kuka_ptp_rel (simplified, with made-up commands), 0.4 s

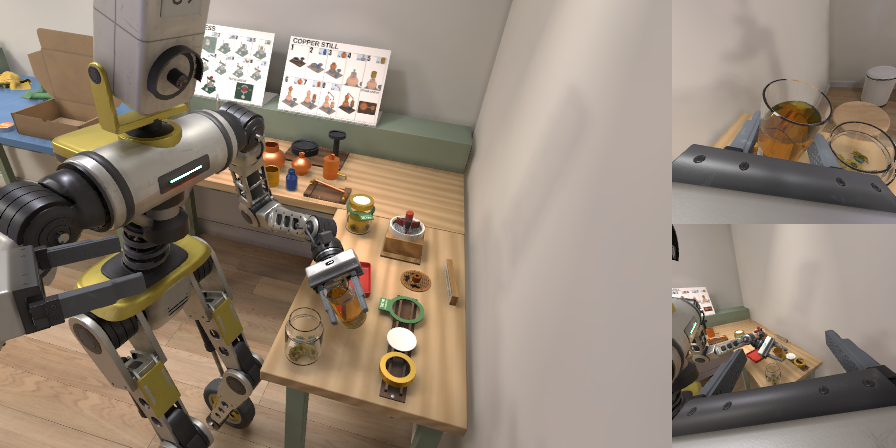R joints -6 43 61 138 -47 79 -33, 258 -247 415, 44 89 -7, 88 -42 23, 110. L joints -10 21 -12 128 -134 44 -54, 418 85 127, 70 -65 -30, -70 -54 -46, 56. Torso joints 424. Base. Camera 616 -461 735, -34 75 -57, 88 46 9

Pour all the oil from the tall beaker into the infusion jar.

R: PTP_REL {A1 0.00, A2 0.00, A3 -0.06, A4 -0.05, A5 -0.03, A6 0.00, A7 -0.05}
L: PTP_REL {A1 0.56, A2 -0.26, A3 -1.43, A4 -0.13, A5 -1.35, A6 -0.28, A7 -1.27}
L: GRIP(47.5)
